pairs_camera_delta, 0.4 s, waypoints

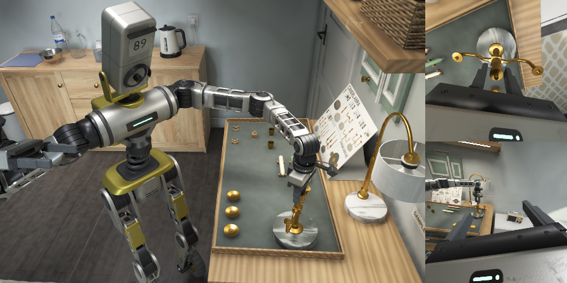R -374 35 785, 100 5 -5, -6 26 -97, 110. L 287 179 1058, 5 81 58, -61 49 -63, 36. Base. Camera 983, -6 -81 -58

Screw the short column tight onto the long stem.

R: position x=+0 y=+0 z=+0 | L: position x=+0 y=+0 z=+0 rotation rx=-2.9 ry=-37.3 rz=-26.9 | base forward=+0 left=+0 turn_left=+0.0
